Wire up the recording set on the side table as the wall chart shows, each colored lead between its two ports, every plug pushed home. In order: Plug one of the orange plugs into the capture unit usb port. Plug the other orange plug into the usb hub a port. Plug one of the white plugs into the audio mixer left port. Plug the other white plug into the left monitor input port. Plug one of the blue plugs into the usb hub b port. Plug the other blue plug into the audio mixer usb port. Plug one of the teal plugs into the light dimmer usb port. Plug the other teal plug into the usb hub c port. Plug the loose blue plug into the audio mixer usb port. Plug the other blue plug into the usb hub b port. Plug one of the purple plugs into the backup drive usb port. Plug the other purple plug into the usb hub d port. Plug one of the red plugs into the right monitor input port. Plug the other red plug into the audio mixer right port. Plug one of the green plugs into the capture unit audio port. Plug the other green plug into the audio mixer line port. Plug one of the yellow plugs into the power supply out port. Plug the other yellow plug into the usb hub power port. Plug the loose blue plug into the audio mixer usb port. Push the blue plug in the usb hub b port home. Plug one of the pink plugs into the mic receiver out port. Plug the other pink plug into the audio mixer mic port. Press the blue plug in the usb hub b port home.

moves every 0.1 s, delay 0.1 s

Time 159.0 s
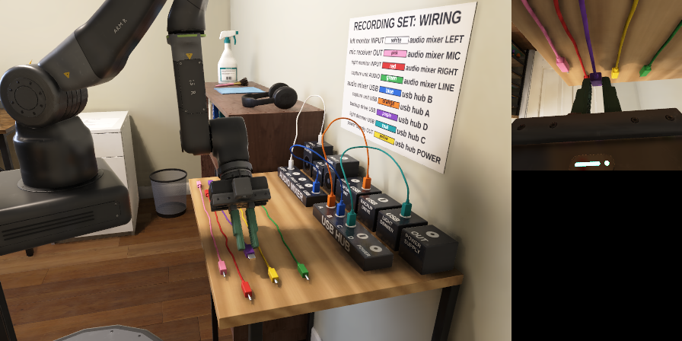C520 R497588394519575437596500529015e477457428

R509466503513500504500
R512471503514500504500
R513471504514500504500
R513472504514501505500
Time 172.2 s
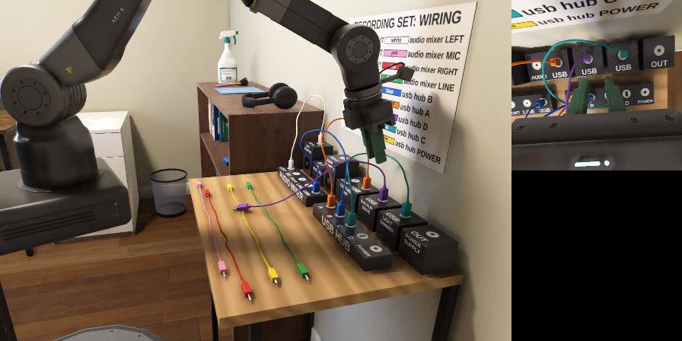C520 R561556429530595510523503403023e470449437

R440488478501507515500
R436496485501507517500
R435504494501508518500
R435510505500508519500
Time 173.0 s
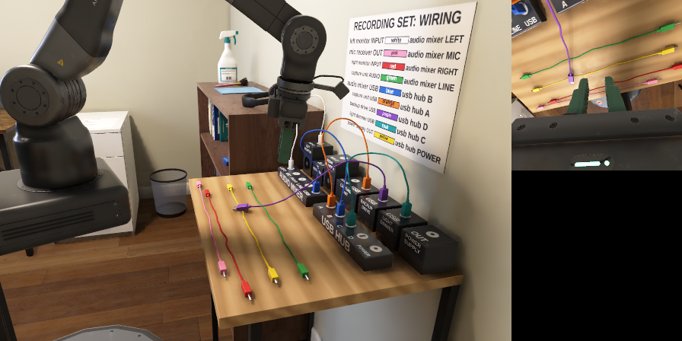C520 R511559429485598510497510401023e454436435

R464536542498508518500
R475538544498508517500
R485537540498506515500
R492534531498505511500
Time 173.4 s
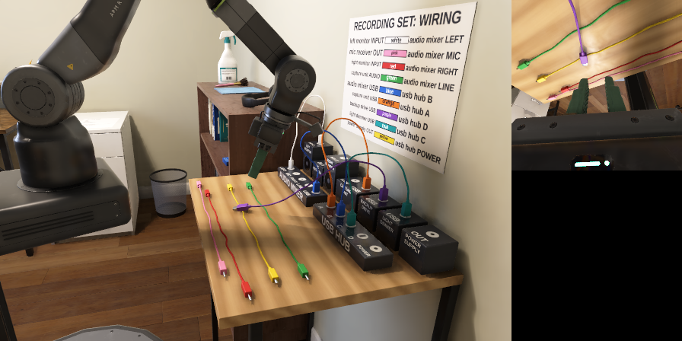C520 R497574446462592510483504401023e463443445

R496526518499503507500
R497517507499502504500
R499507501
hold
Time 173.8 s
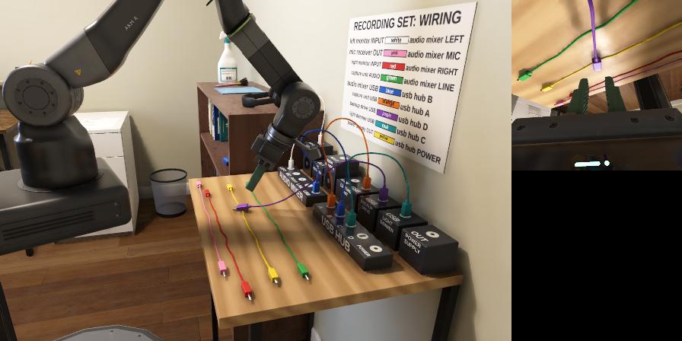C520 R496584453453588509479499402023e472454451

R499499500
hold
R498501500
R495505501501500501500
R490511501501500502500
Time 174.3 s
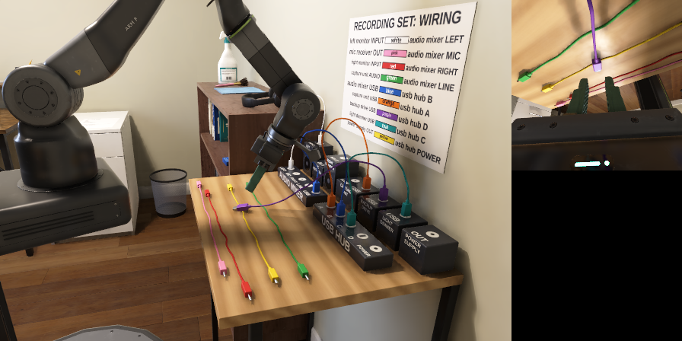C520 R496584453453588510479500402023e473454451

R487520502500501503500
R487526502500501503500
R491523501
R495515500
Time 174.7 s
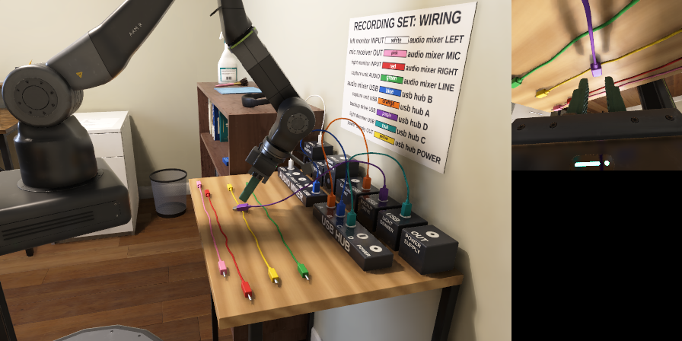C520 R492592453450586511478500402023e477460453

R498507501
hold
R499499500
R499499500500500500477
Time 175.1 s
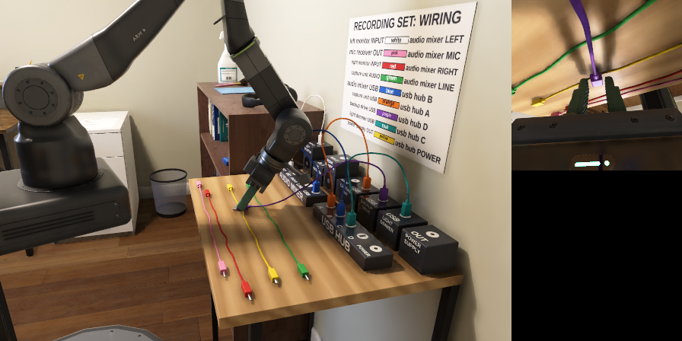C520 R491597454450586511478500402023e479463454

hold
hold
R499499500
hold
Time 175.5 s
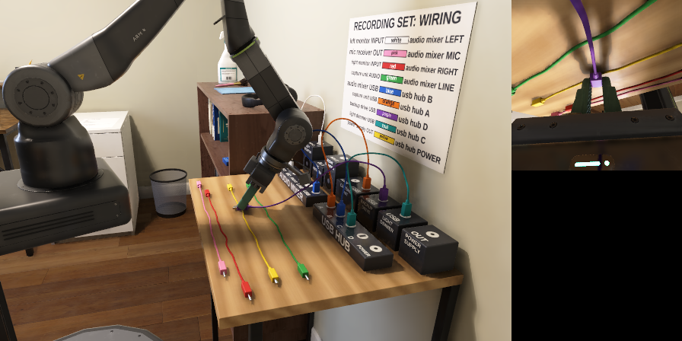C520 R491596454449586511478500402015e479463454

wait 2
R499492500501499499500
R499483500503497499500
R499469498506494498500
R501459494509491497500
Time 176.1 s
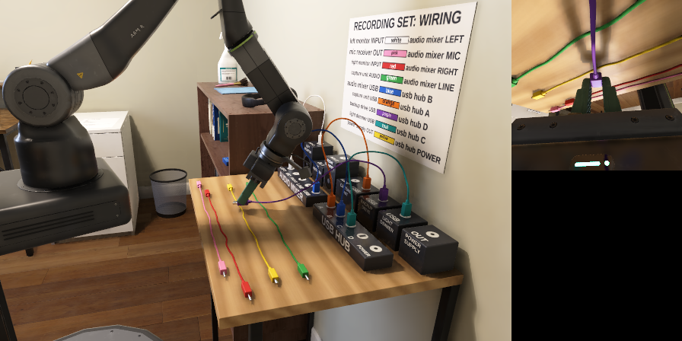C520 R491592454450586512481503402015e477460453

R505457483515486494500
R510461471520480492500
R515467460523476489500
R517472454525473487500
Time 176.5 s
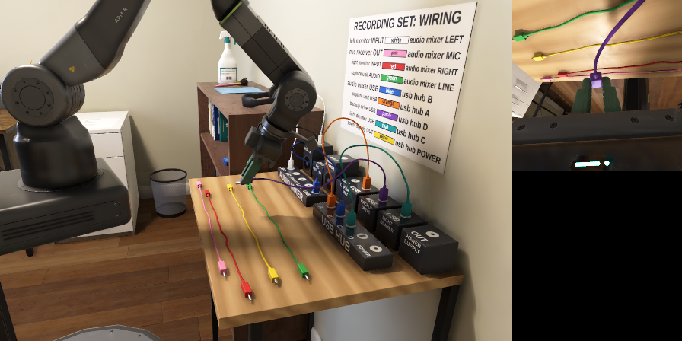C520 R494574445455587522506527404015e468448443

R517474451525472485500
R518475451525472484500
R520476454524472482500
R523479457523472480500
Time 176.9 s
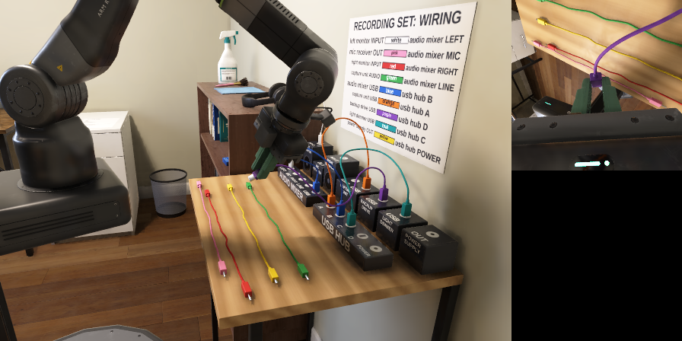C520 R502564424463585537550552431015e465445426

R530485464523473479500
R538491471522473478500
R549500481521474477500
R556506490520476476500
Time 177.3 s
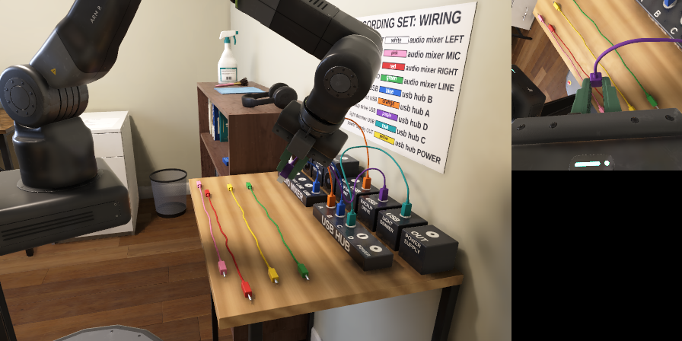C520 R517558409471580552586546476015e468450413

R560513499518478477500
R560518505516480478500
R555526508514484480500
R546533507511487483500
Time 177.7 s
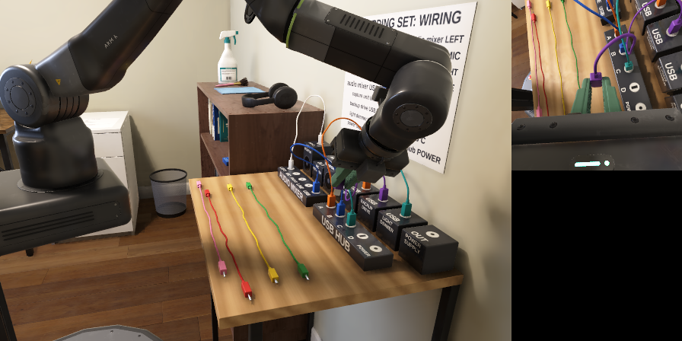C520 R542564408477574563597517515015e482469407

R530540505507492488500
R515542504504496493500
R505534503
R501522501
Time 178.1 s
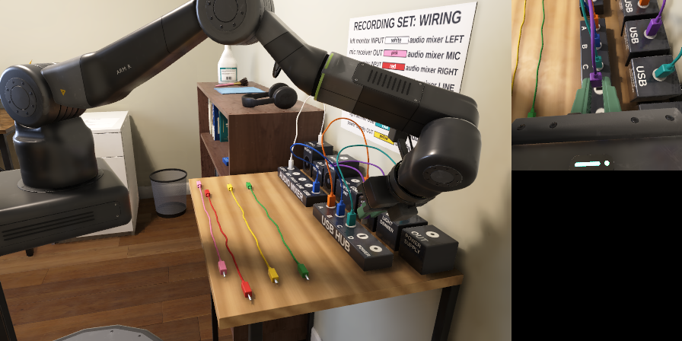C520 R554581410481571568596501527015e492489404

R499510501
hold
hold
hold
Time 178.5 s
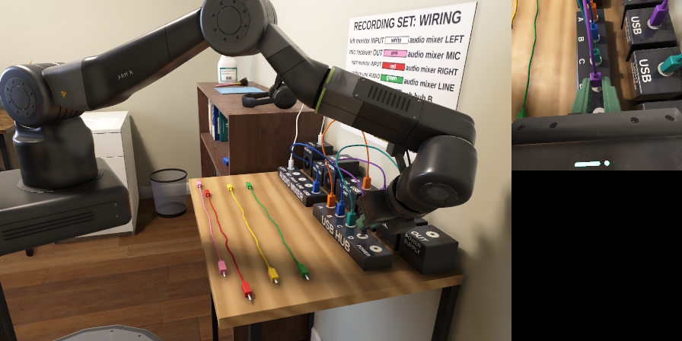C520 R554585410481571568596500526015e493493404

R499499500
hold
R499501500
R498503500
R498504500
R499504500
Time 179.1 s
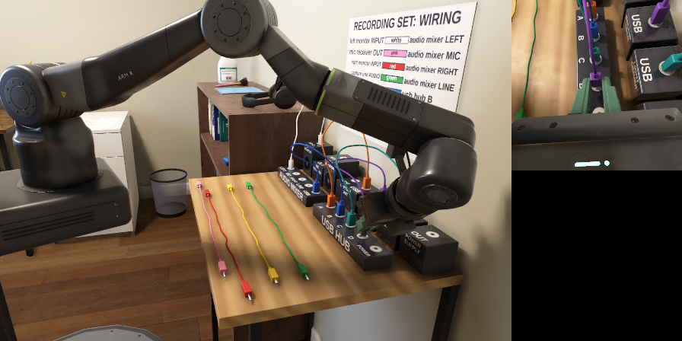C520 R554586410481571568596501526015e493494404

R499505501
R499506501
R499508501
R499511501
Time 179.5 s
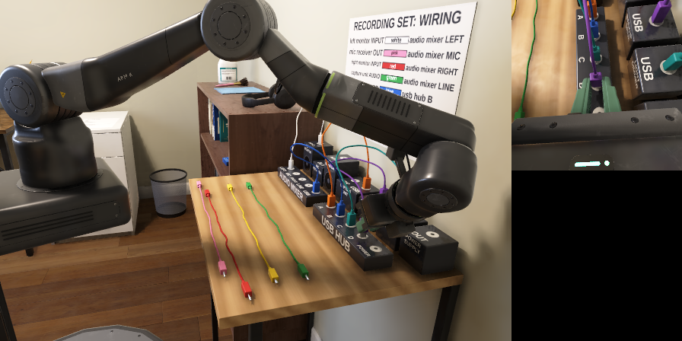C520 R554587410481570569596500526015e493495404

R500500500500500500500
R499500501499500500500
R499500501
hold
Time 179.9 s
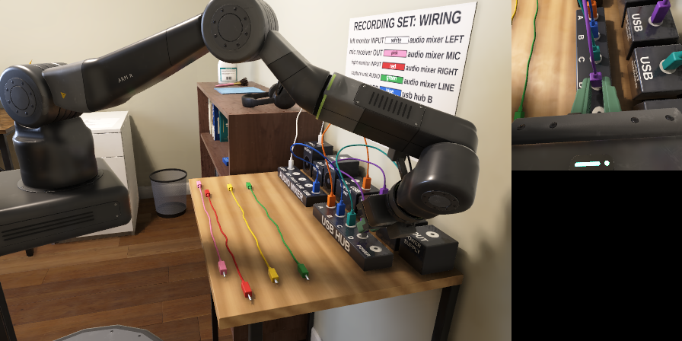C520 R554587410481570569596500527015e493496403

hold
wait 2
R498501501499500499500
hold
R499502501
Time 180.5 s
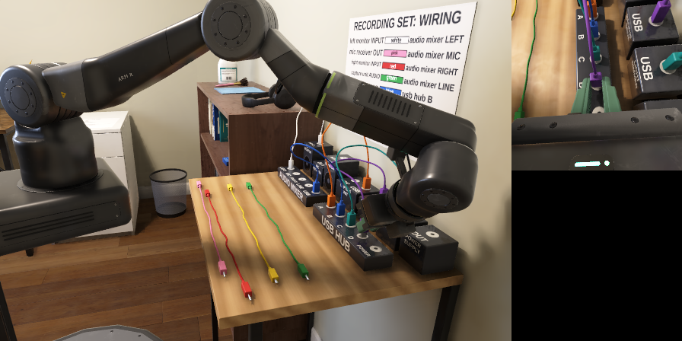C520 R554587410481570569596500526015e493495404

hold
R498502501
hold
hold
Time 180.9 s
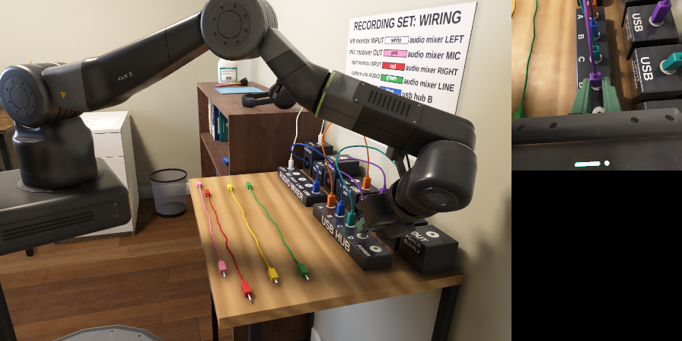C520 R554587410481571568596500527015e493495404

R499502502
hold
R499502501
hold
R499503500
R499502500
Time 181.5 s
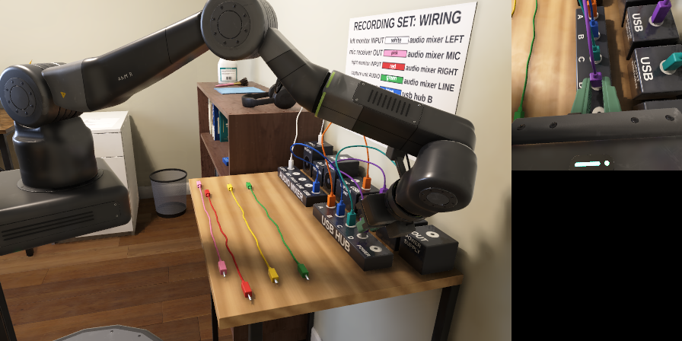C520 R554587410481570568596500527015e493495404

R498502499
hold
R497502500
R496502501
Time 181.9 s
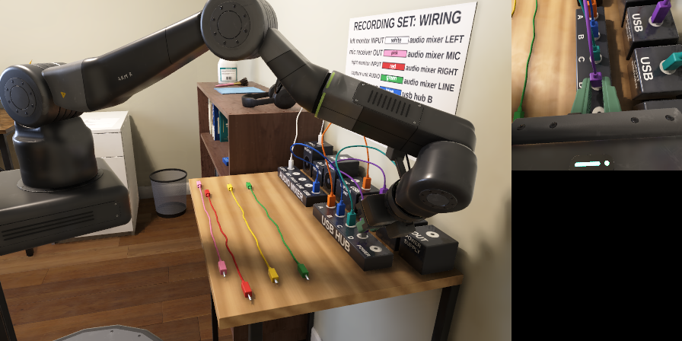C520 R554587410481570569596500527015e493495404

hold
hold
R497502502
R498502503
hold
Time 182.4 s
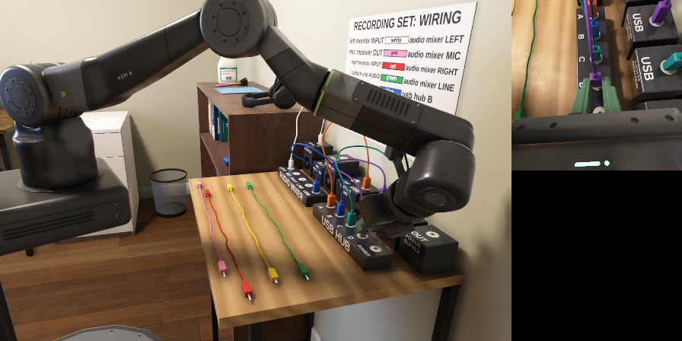C520 R554587410482571569596499526015e493494404

R499502504
R500502504
R501503503
hold
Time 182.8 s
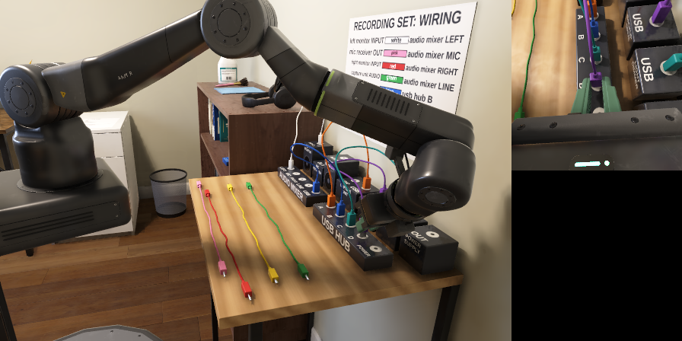C520 R554587410481571568596500527015e493494404

R501502501
R502502500
R502502499
R501502498
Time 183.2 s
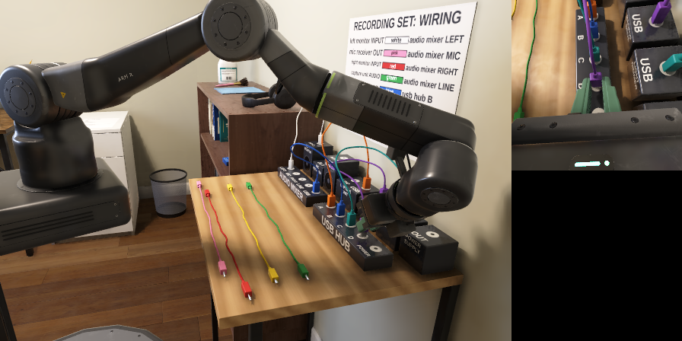C520 R554587410480570568596500527015e494496404

R500502497
R500502496
R499502496
R498502496
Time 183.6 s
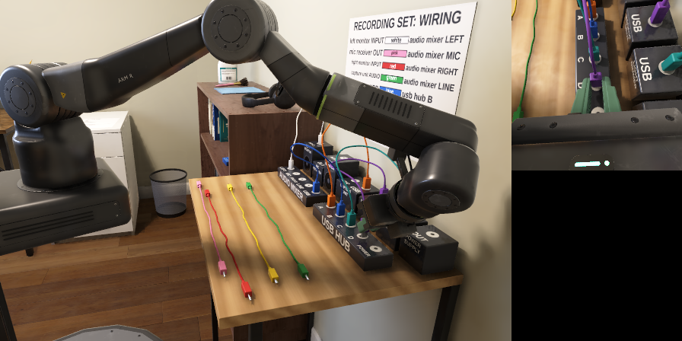C520 R555587410481570569596500527015e494496404

R497502497
R496502499
R495502500
R494501500
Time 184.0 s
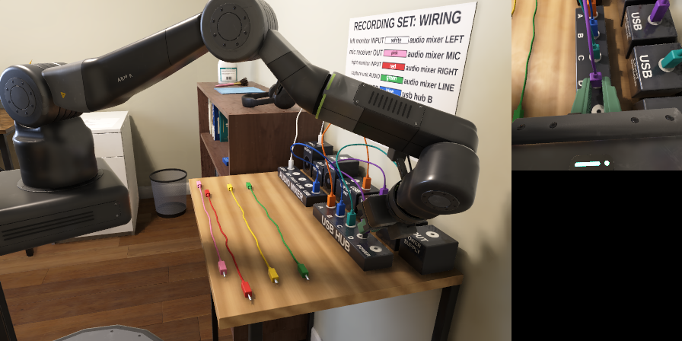C520 R554587409482570569596499526015e493495403

R495502501
R496502503
R496502505
R496502505
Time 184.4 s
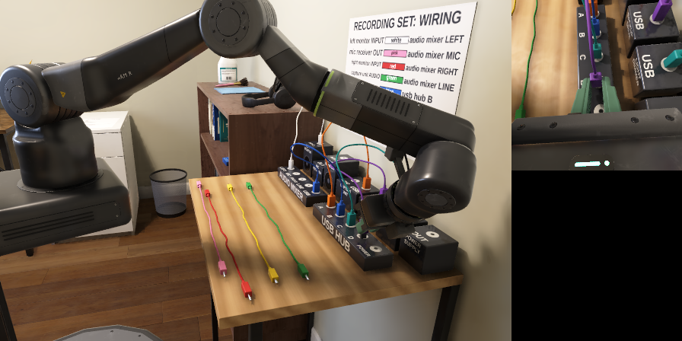C520 R554587409482571568597499526015e493494403

R496502506
hold
R497503505
R498502504500500501500
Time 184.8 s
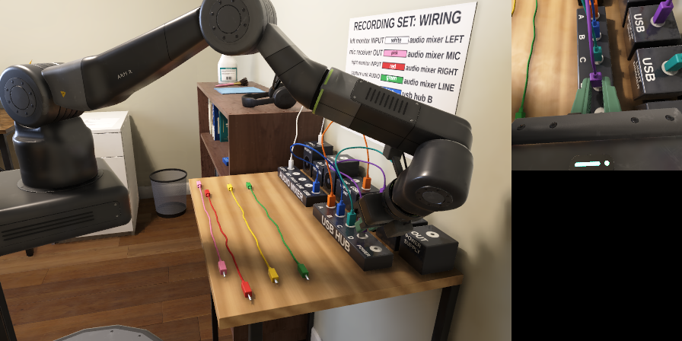C520 R553587410482571568596499526015e493493404

R499502503
R500502503
hold
R502502503
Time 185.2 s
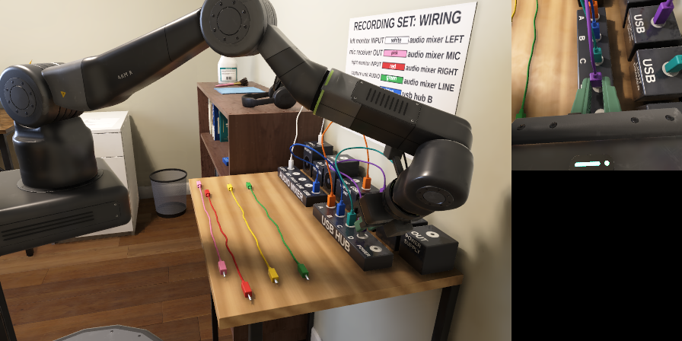C520 R553587410481571568596501526015e493494404

R502502502
R502502501
R499501501
hold
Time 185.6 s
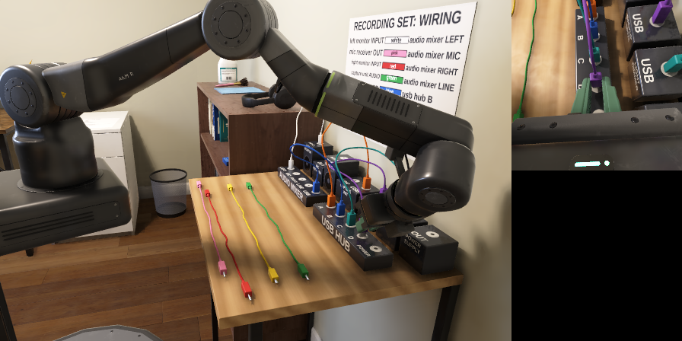C520 R554587411481571568596501527015e494495405

R499502501500499500500
hold
R498503501
R498503501
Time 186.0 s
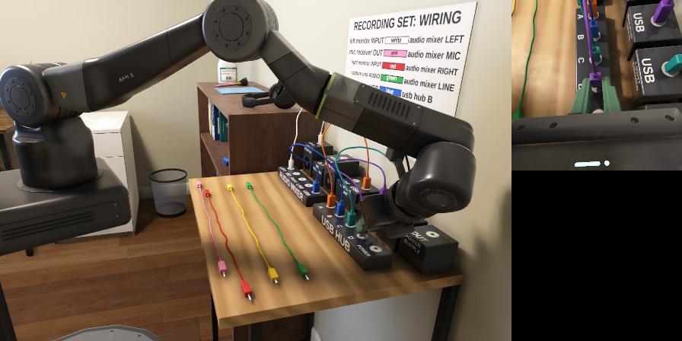C520 R554588411480571568596501527015e494496405

R498503501
R498504501499500501500
R498505500
R498506500
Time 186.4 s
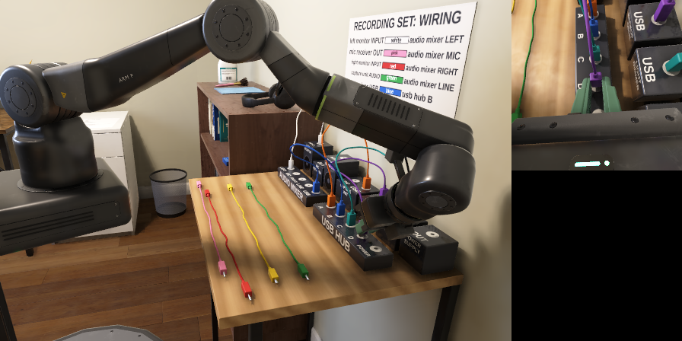C520 R554588411480571568596501527015e494496405

R498506501500500500500
R498506501500500500500
R499505501500500500500
R499505501500500500500
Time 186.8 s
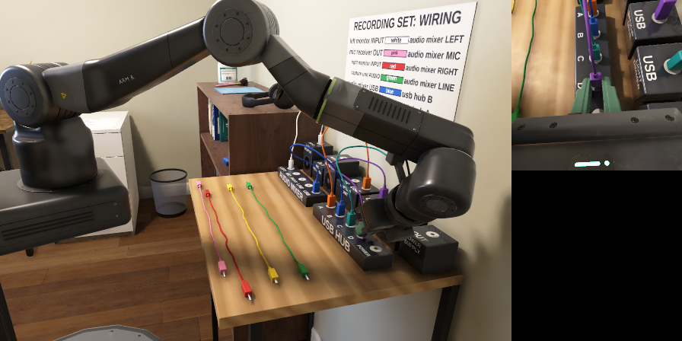C520 R554589411480570569596501527015e494497404

R498505501501500500500
R498505502
R498505502500500501500
R498506502500500501500
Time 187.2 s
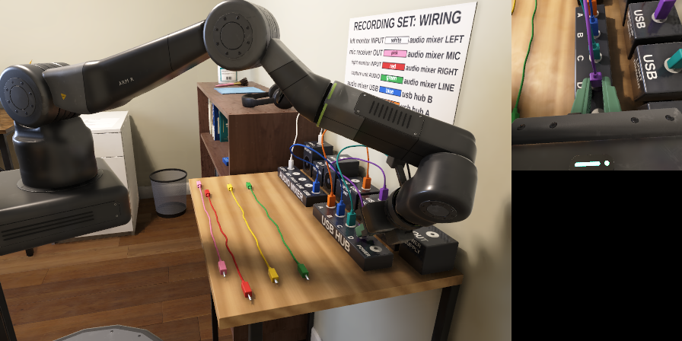C520 R554590410480568570596501527015e494499403

hold
R498507502500500501500
R498507502501500501500
R499499501499500500500
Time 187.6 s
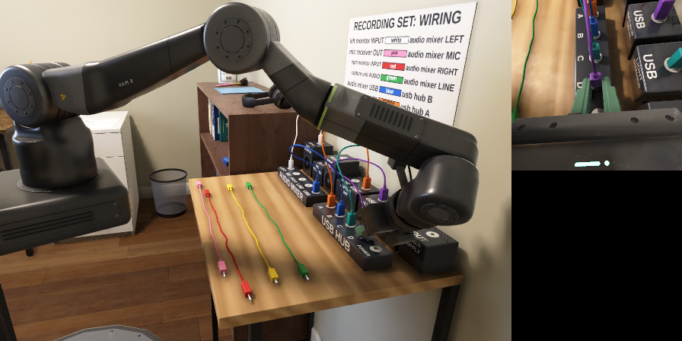C520 R554590410479567571596501527015e495500403

R499499501498500499500
hold
hold
hold
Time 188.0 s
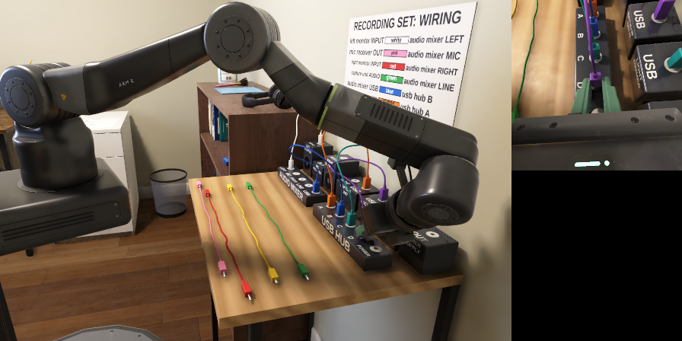C520 R554590410479567571596501527015e494500403

R499499501500500500515
R499499501500500500512
hold
hold
R500498498
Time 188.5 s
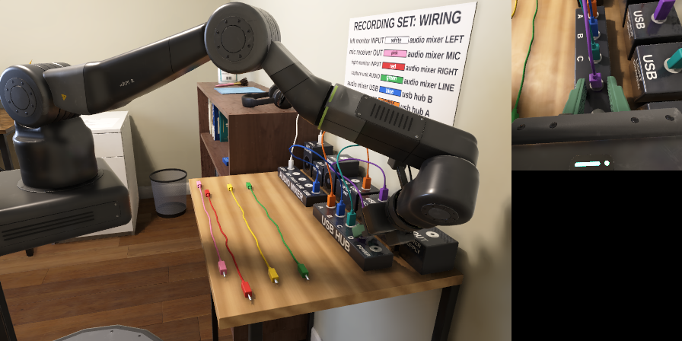C520 R554590411479567571596501527027e494500403

R501494494
R502487487500500500493
R504478478499500499500
R502474472496500498500
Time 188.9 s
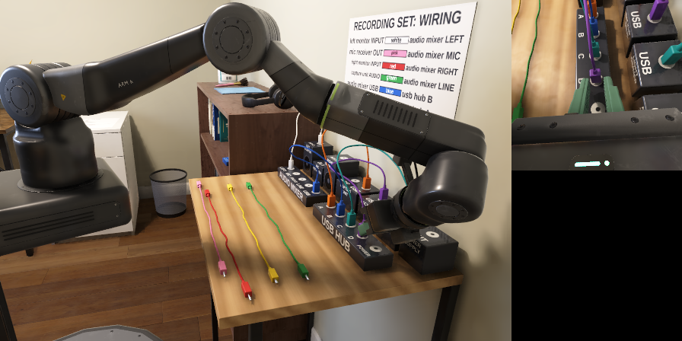C520 R555586407479567571596501527020e494500402

R495475472490500497500
R485481478484500495500
R474488485476500493500
R465494489470500491500
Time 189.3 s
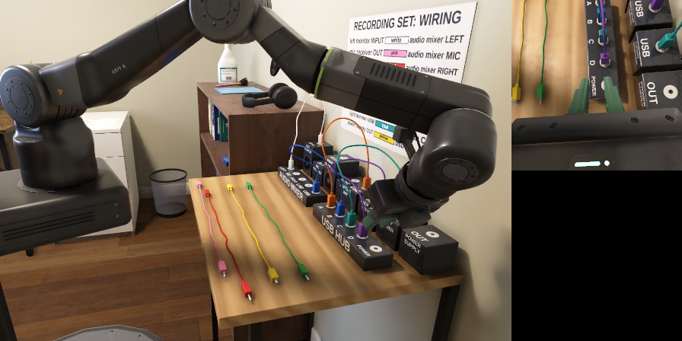C520 R552577396484580558596500527020e490489400

R458497490466499489500
R453499488463499489500
R449500488462499489500
R449501490463499490500
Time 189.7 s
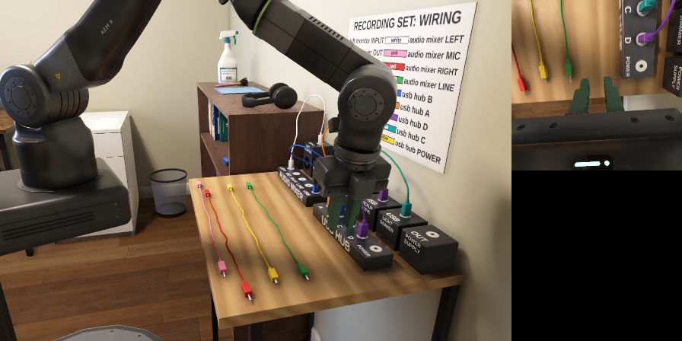C520 R534577391497599513596499527020e476459412

R458502494471499492500
R469504497480499494500
R474504496484499495500
R474504497485499495500
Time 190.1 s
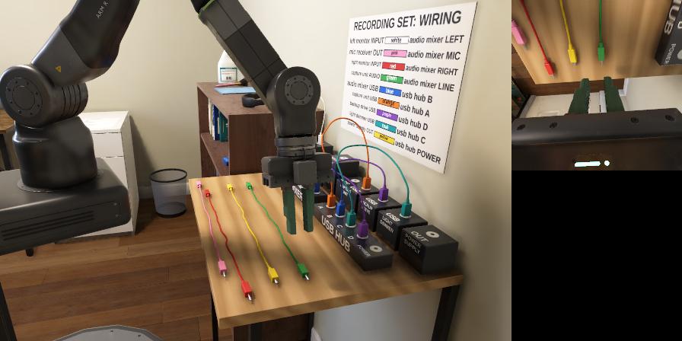C520 R518578388508596475596500528020e466446423

R473503498486500495500
R473504498486500496500
R473505498487500496500
R473506499488499496500
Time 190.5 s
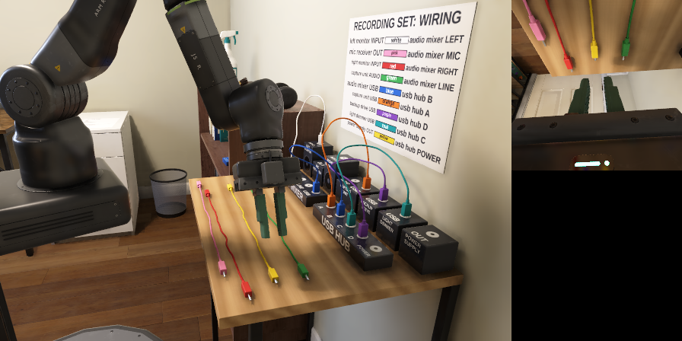C520 R507580387513588455596500529020e465444423

R473507498487499496500
R474510498485500495500
R478512499486500495500
R488511500489499496500
